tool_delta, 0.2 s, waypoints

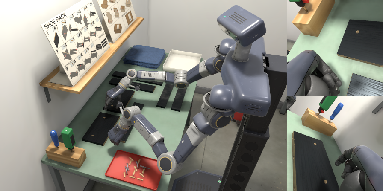R -193 1006 1159, -26 94 -22, -72 -34 -60, 47, tips 15 4 124, 15 89 125, 6 44 75, -10 40 66, -21 39 60. L -138 1041 940, 11 94 33, 88 -24 41, 0, tips 21 -44 80, 17 -47 124, 6 -44 74, -10 -40 66, -22 -39 60. Base. Camera 1093, 0 62 79, 100 0 0

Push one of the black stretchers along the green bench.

R500500500500500501501t500500500i500500500m500500500r500500501l501500500 L494495525500500502500t500500500i500499501m500500500r500500501l500501500 B500500500
